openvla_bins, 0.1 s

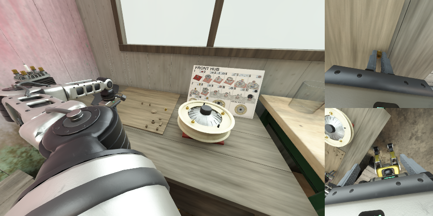R 246 -79 49, 0 82 57, 51 49 -71, 110. L -292 49 666, 0 82 57, -33 54 -78, 13. Base. Head 60 35. Camera 451, 0 -82 -57

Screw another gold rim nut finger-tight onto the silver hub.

128 128 128 128 128 128 255 136 123 123 128 122 124 0 128 128 128 128 128
